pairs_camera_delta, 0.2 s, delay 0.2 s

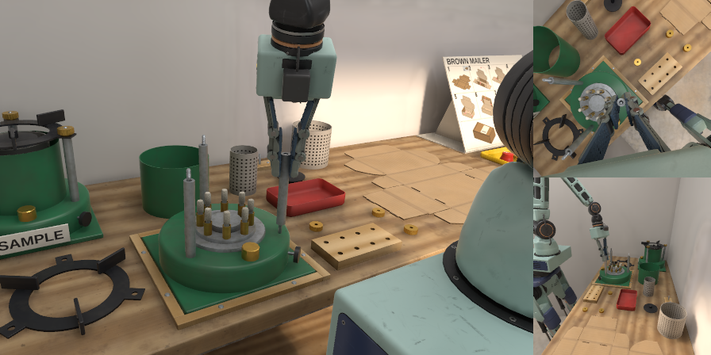R 28 -24 637, -5 78 63, 100 4 3, 13. Base. Camera 398, 5 -92 -39

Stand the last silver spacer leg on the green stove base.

position x=+1 y=+14 z=+8 rotation rx=+0.3 ry=+0.5 rz=+0.0 grip=-13 | base forward=+0 left=+0 turn_left=+0.0
